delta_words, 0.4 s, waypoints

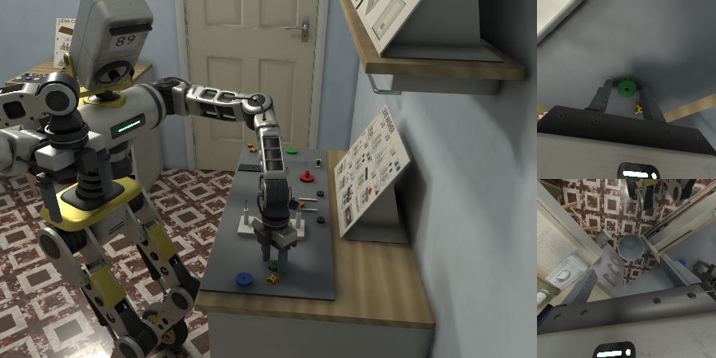R -343 459 710, 0 100 0, 49 0 87, 110. L 29 752 886, 0 100 0, 66 0 -75, 48. Base. Camera 1539, 1 50 87, 100 -2 0

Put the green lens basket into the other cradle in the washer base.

R right 0 L down 2 close 26 B500500500
